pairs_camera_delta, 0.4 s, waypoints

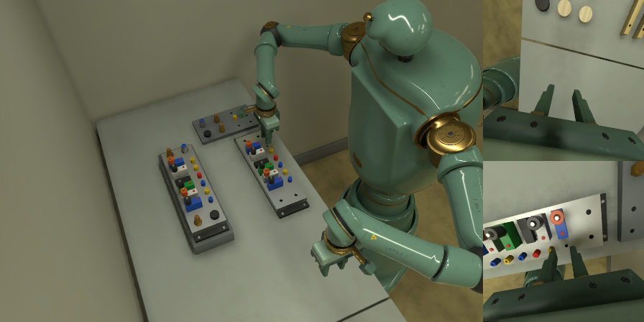R 88 -84 1444, 5 66 75, -39 -68 63, 26. L 225 262 1001, 5 66 75, -92 33 -22, 36. Camera 1920, -5 -66 -75

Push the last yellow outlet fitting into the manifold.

R: position x=-87 y=-95 z=+92 rotation rx=+0.2 ry=+0.1 rz=+0.1 | L: position x=+0 y=+0 z=+0
